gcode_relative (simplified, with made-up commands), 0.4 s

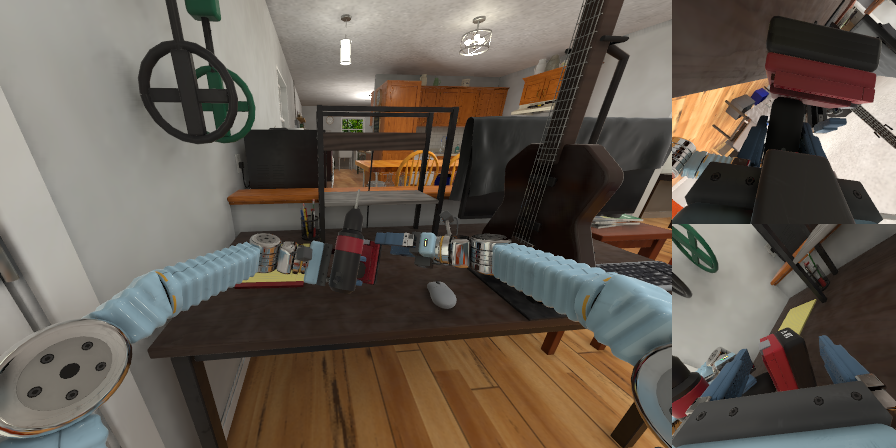R 590 -199 168, 65 74 -18, 53 -61 -59, 94. L 523 -106 137, -8 -97 -22, 45 -23 86, 45. Camera 67 -10 428, 93 -9 -35, -9 -100 0

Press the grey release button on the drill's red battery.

T1 G91 G1 X21.2 Y24.3 Z-6.5 A0.1 B0.6 C-0.5 S94.0
T2 G91 G1 X-0.6 Y0.1 Z-0.4 A0.0 B0.0 C0.0 S35.4
